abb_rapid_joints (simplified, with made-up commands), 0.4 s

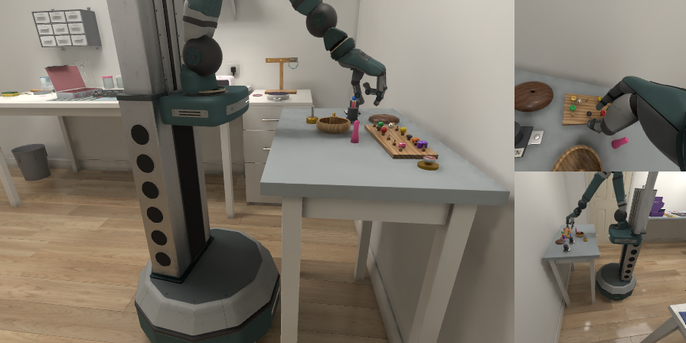R joints 2 8 133 -2 23, 531 8 891, 11 23 -97, 93 -35 2, 13, tips 15 27 124, 15 67 126, 6 43 74. Torso joints 526. Base. Camera 477 -845 1033, -27 88 -39, 96 28 -3
MoveAbsJ [2.3,8.5,132.8,-1.7,23.3], v10, fine, tool0;
g_MoveTo 12.7;
Set_thumb [15.1,27.3,124.4];
Set_index [15.1,66.7,125.6];
Set_middle [6.5,43.4,73.9];
Set_torso [526.0];
Set_base [0.0,0.0,0.0];

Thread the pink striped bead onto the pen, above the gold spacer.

MoveAbsJ [12.0,16.4,123.6,0.9,16.8], v300, fine, tool0;
g_MoveTo 12.6;
Set_thumb [15.0,27.5,124.4];
Set_index [15.1,66.3,125.5];
Set_middle [6.4,43.5,74.1];
Set_base [0.1,0.0,0.0];
